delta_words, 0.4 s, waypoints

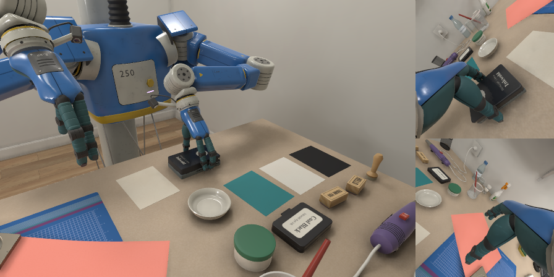R -210 200 370, 0 100 0, 68 0 -74, 96, tips 15 -12 123, 21 106 124, 4 106 125. L -27 392 632, 1 100 0, -59 0 81, 94, tips 15 7 124, 21 -101 126, 4 -102 126. Camera 1170, 1 47 88, 100 -1 0

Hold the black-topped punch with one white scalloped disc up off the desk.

R right 0 tipaway 0 L down 8 tipaway 0 open 1t500500500i500499500m500500500
